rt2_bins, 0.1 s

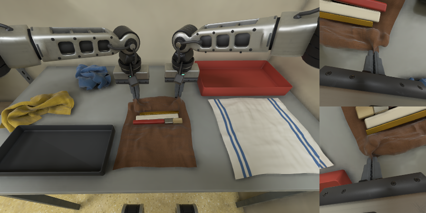R 513 -73 47, 1 0 -100, 0 100 0, 2. L 504 91 47, 1 0 -100, 0 100 0, 2. Base. Head 0 49. Camera 118 0 417, 66 0 -75, 0 -100 0

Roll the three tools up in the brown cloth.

0 123 128 133 128 123 128 249 124 128 133 128 123 128 247 128 128 128 128 128
